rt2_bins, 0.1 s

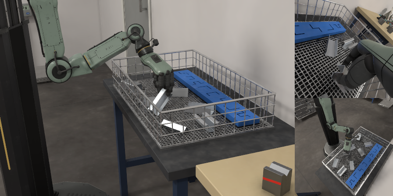R 502 94 98, 3 4 -100, 79 -61 0, 12, tips 20 34 149, 21 77 151, 8 52 82, -13 49 73. Base. Camera 709 -1371 644, -17 92 -36, 98 17 -4

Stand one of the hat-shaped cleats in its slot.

0 129 130 134 137 121 128 255 128 128 128 128 128 128 128 128 128 128 128 128 128 128 128
